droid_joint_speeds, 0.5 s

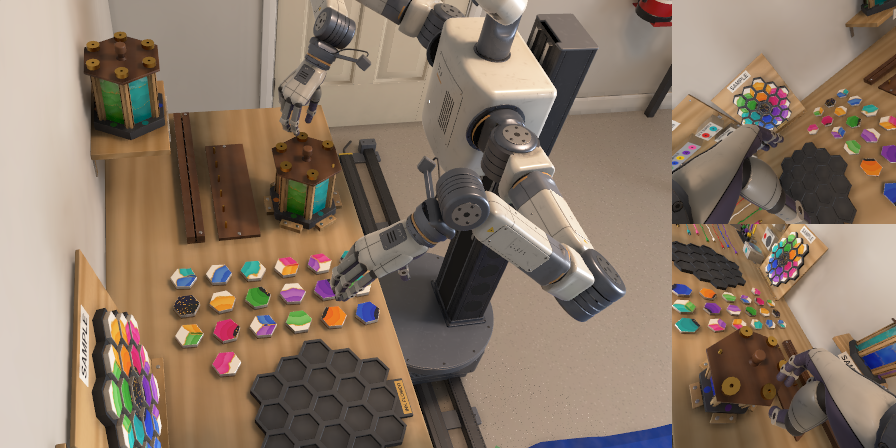R joints 104 41 -89 127 76 -67 53, 444 -37 191, 0 0 -100, 78 63 0, 36, tips 15 22 124, 24 73 125, 7 72 126, -10 40 66, -22 39 59. L joints 89 93 -52 105 92 -89 13, 429 499 308, 0 0 -100, -100 0 0, 96, tips 15 12 123, 21 -106 124, 4 -106 125, -13 -107 122, -28 -104 102. Torso joints 624. Base. Camera 723 1140 1197, -22 -64 -74, -97 21 11

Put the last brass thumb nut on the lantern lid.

[-0.23, 0.18, -0.11, -0.46, -0.11, 0.21, -0.36, 0.63, 0.000, 0.000, 0.000, 0.000, 0.000, 0.000, 0.000, 0.000, 0.000, 0.000, 0.000, 0.000, 0.000, 0.000, 0.000, 0.00, 0.00, 0.00, 0.00, 0.00, 0.00, 0.00, 0.00, 0.000, 0.000, 0.000, 0.000, 0.000, 0.000, 0.000, 0.000, 0.000, 0.000, 0.000, 0.000, 0.000, 0.000, 0.000, 0.001, 0.000, 0.000, 0.000]
